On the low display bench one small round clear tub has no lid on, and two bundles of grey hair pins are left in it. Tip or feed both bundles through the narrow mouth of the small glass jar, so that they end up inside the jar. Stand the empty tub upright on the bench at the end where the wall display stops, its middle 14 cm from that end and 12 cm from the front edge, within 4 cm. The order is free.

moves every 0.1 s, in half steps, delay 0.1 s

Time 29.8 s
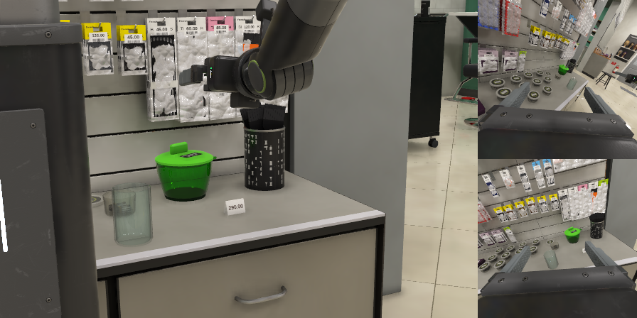C514 R490532503461517591592512537110e524474401 L318532457551513585584473454110e332489362

hold
R497502507 L500494500500502502500
R490502519 L500486502501504504500
R483504533 L497472504504506509500
R474508550 L497458504506510511500
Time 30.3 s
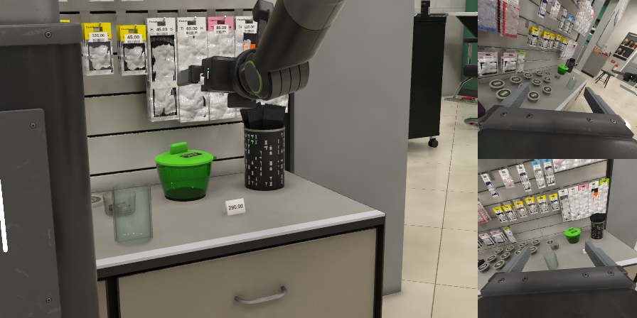C514 R488532506461517591592512537110e523475402 L318529458552514584584476452110e331489362

R462510568 L499454504506514513500
R453508583 L501452504506514513500
R447508594498500500500 L503458505504512511500
R442508601496500497500 L504470503502508509500
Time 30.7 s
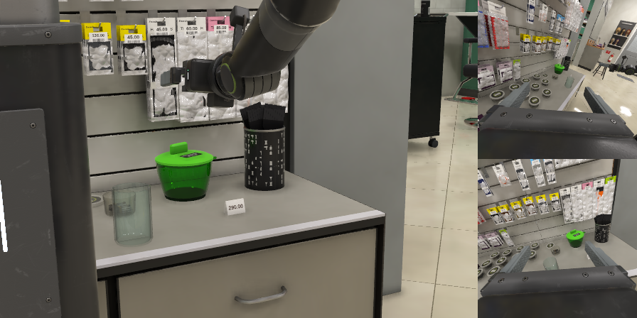C514 R479534522461517591592512537110e520485411 L318519459559516579581486443110e326484360

R439504604494500497500 L504482501503504505500
R439502604493502497500
R437500604491504496500
R436498602487502495500
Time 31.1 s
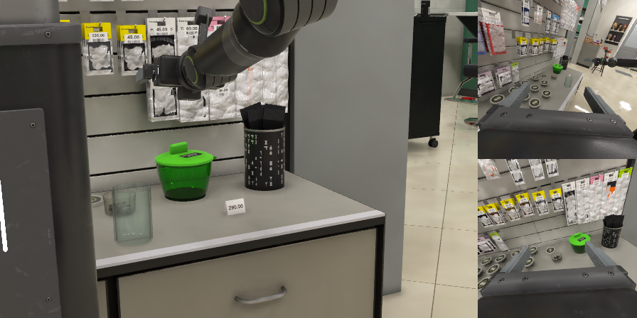C514 R465535545462521590593511536110e512498429 L318516459561517578580489440110e323482360

R434496599483504493500
R434496597481504490500
R433496595478506490500
R432496591472506486500
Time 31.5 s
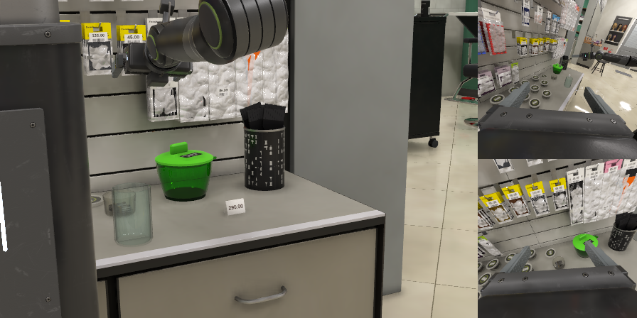C514 R450535568466535587594510532110e500506451 L318516459561517578580489440110e323482360

R434498579465508483500
R438500566461508482500
R450500545461508482500
R463500523465508483500
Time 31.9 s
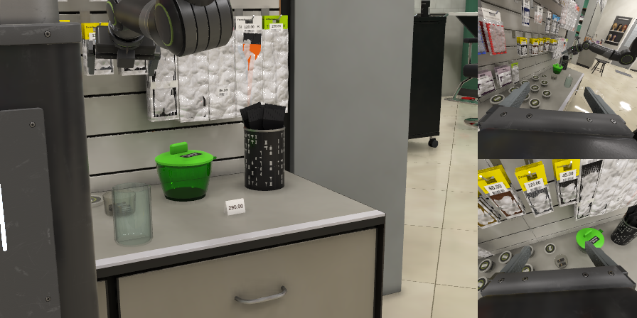C514 R435534585477560576597506524110e483506476 L318516459561517578580489440110e323482359

R478500510472506484500
R489500502480504490500
R494500499487502495500 L502498498
hold
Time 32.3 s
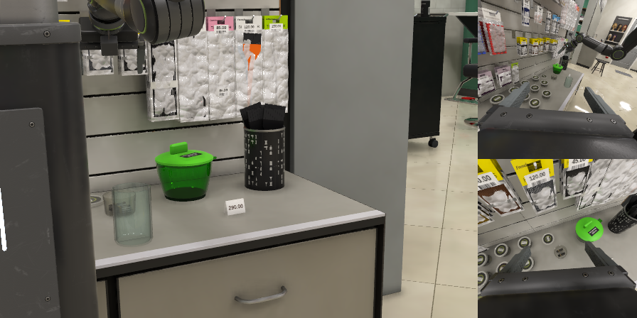C514 R430535587487576564598500520110e473503488 L318516459561516578580489440110e323482359

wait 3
R502498498
R504498499 L502496498
R504498499
hold
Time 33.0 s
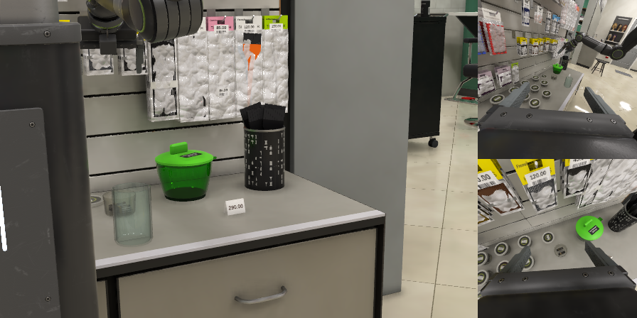C514 R430535587487577563598500520110e472502489 L318516459561516578580489440110e323481359

hold
hold
R502504498 L504504501
R502514498e498514502 L504512501e499516504
R502524498e497526504 L502522498e498526502
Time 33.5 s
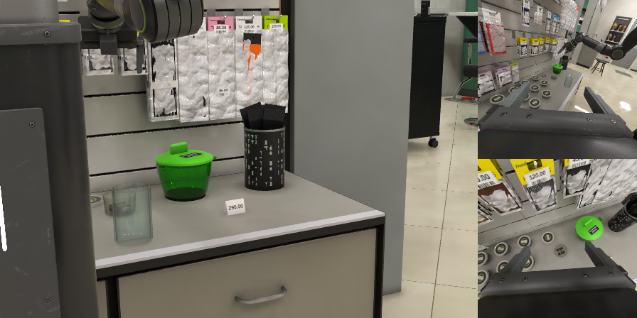C514 R430535587487577563598500520110e472502489 L318517459561516578580489440110e323482359

R502530500e497534504 L502530498e496534501
R502536500e497538504 L502538498e499540504
R502546498e498540502 L502546498e501546506
R502548498e498540500 L502546500e502546509
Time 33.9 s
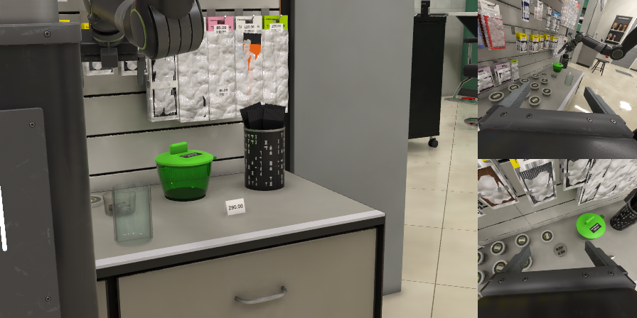C514 R430542587487577563598500520110e472510489 L318524459561517578580489440110e323489359

R502544498e498538502 L502542500e499544506
R502538500e498538502 L502538498e497540504
R502538500e498538502 L502536498e497540504
R502538498e498538502 L502538498e499540504
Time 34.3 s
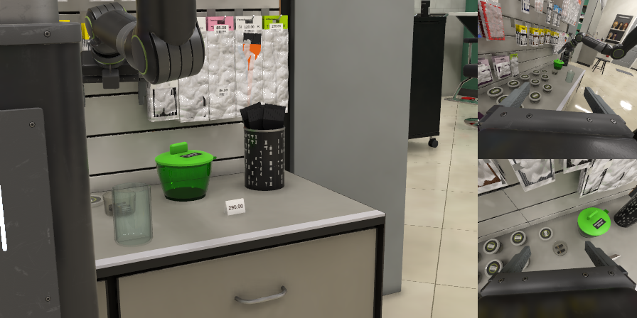C514 R430552587487577563598500520110e472519489 L318534459561516578580489440110e324499360

R502536498e498538502 L502536498e497540504
R502534498e498538502 L502534500e498540502
R502538500e498540502 L502538500e497540504
R502542500e498540502 L502540498e499542504
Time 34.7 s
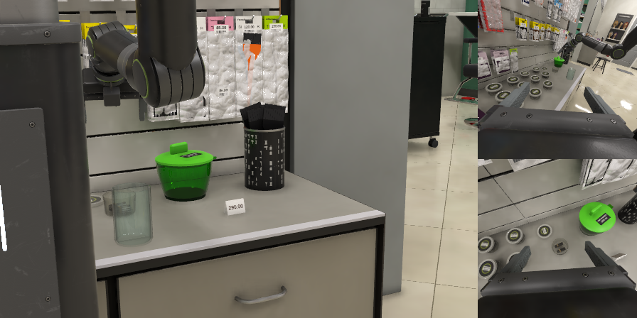C514 R430561587487577563598500520110e472527489 L318543459561516578580489440110e324507360

R502540500e498540502 L502538498e499542504
R502538498e498540502 L502538498e499542504
R502536498e498540502 L502538498e497540504
R502538498e498540502 L502538500e497542504
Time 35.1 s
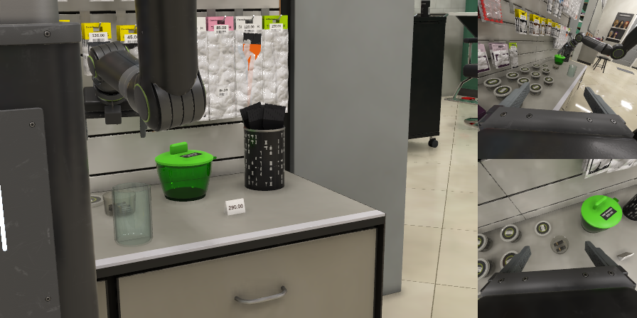C514 R430570587487577563598500520110e472536489 L318552459561516578580489440110e324516360

R502540500e498540502 L502538500e497542504
R502540500e498540502 L502538498e497542504
R500540498e498540502 L502540498e499542504
R500538498e498540502 L502538498e497540504
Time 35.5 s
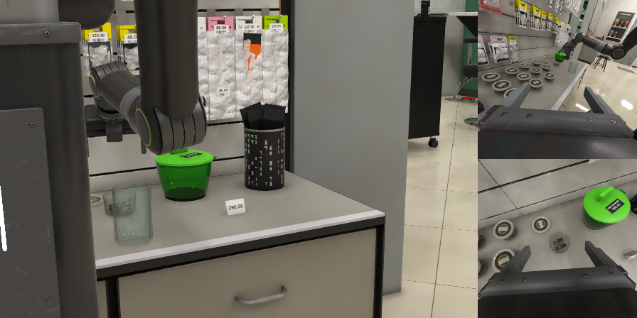C514 R430579587487577563598500520110e472545489 L318561459561516578580489440110e324525360

R502536498e498540502 L502536500e498540502
R502538500e498540502 L502538500e497542504
R502540500e498540502 L500538498e497542504
R502538500e498540502 L500536498e498540502
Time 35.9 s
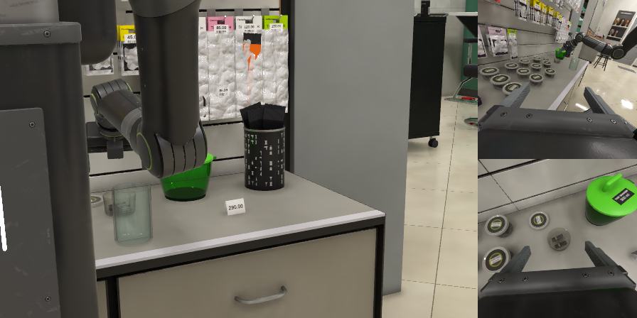C514 R430588587487577563598500520110e472554489 L318570459561517578580489440110e324535360

R502530498e499540504 L502530498e496536499
R502520498e499532504 L502520500e494528499
R500512500e497516504 L502510500e496516501
R500504500
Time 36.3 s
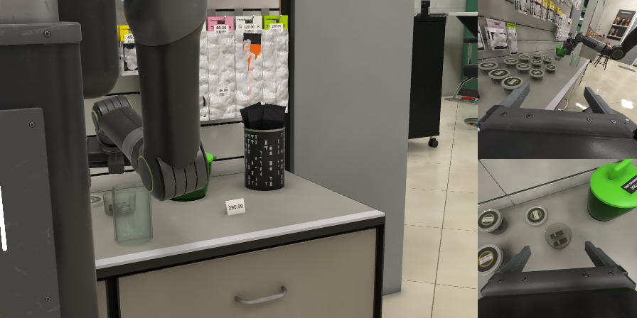C514 R430595587487577563598500520110e472563489 L318577459561516578580489440110e323542359

hold
R502500498 L502500498
hold
hold
R501506504
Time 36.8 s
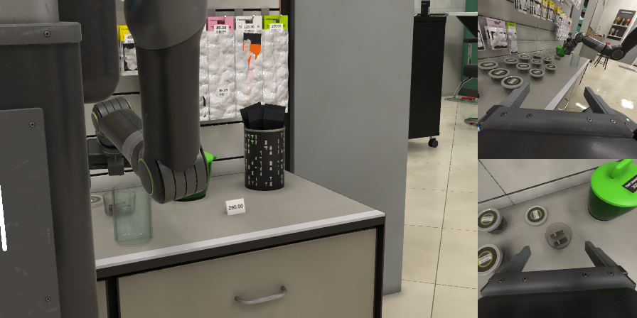C514 R430596587487577563598500520110e472563489 L318577459561516578580489440110e323542359

R500514510
R498524520
R499532526500500500495
R497540534
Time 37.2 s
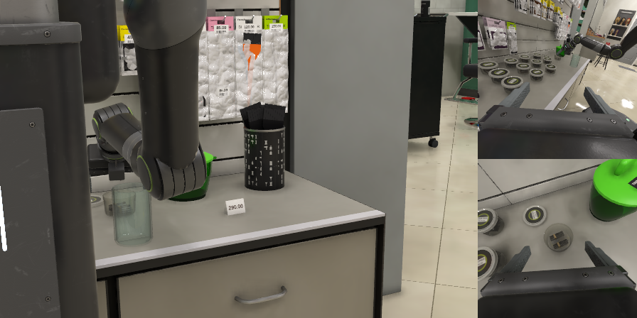C514 R430600591487577563598500520110e472563491 L318577459561517578580489440110e323542359

R495544538
R496540534
R497534528500500500495
R498524520
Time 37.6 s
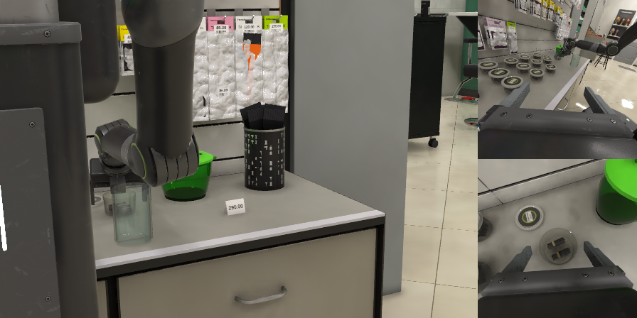C514 R428609598487577563598500520100e468559498 L318577459561517578580489440110e323542359

R500514512502500500495
R501506506
R500502500500500500495
hold
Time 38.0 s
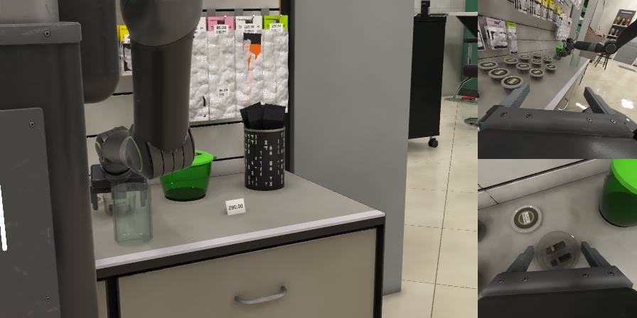C514 R428612601487576563598500520090e466557502 L318577459561516578580489440110e323542359

R502500498500500500495
hold
R502498500500500500495
hold
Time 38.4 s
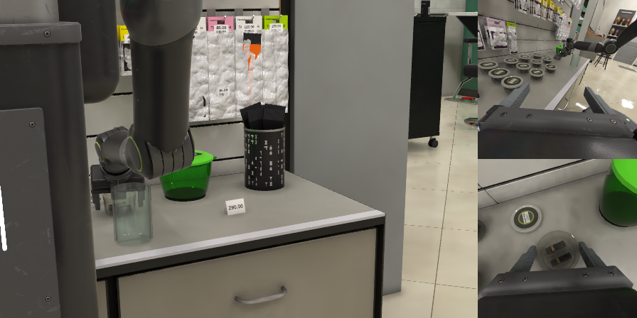C514 R428612601487577563598500520080e466557502 L318577459561517578580489440110e323542359

R500498500500500500495
hold
R500500498500500500495
hold
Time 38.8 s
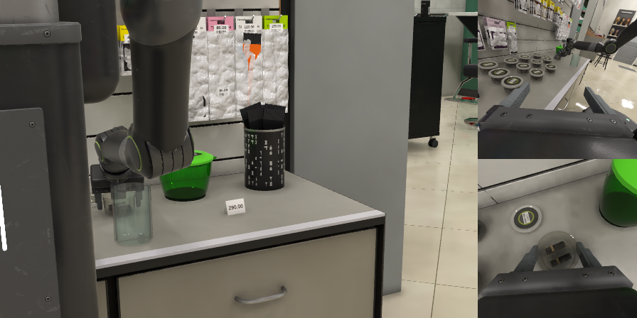C514 R428612601488577563598500520073e466557502 L318577459561517578580489440110e323542359

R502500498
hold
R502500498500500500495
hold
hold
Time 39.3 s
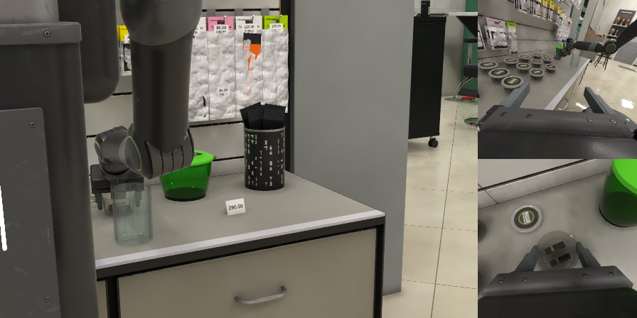C514 R428612601488577563598500520073e466557502 L318577459561516578580489440110e323542359

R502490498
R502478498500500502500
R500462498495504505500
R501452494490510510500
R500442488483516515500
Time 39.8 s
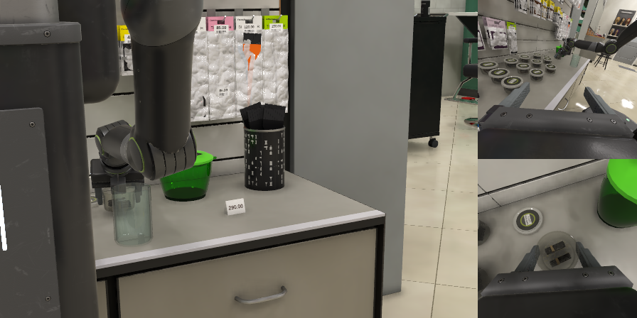C514 R428608601487578562598502518073e467557501 L318577459561516578580489440110e323543359

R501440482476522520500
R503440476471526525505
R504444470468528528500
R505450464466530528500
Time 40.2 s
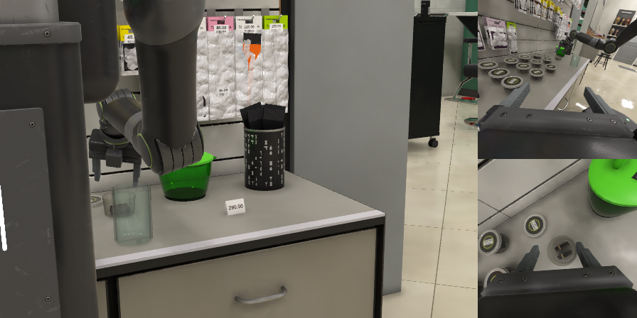C514 R428595597484585550598518501074e471555504 L318577459561516578580489440110e323542359

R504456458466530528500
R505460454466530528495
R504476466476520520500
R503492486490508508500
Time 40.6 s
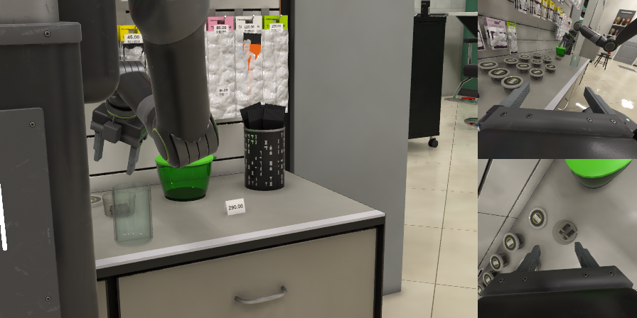C514 R429585588475591533590535472069e477553508 L318577459561516578580489440110e323542359

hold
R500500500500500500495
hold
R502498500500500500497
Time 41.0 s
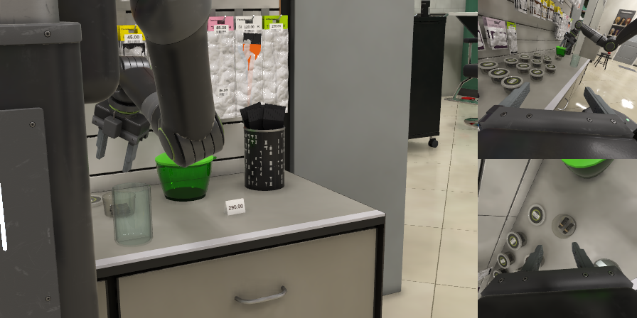C514 R429584586473591530587537468058e478553508 L318577459561517578580489440110e323543359

hold
R501502496502498498540
R501508494505496497540
R503514493507492493540
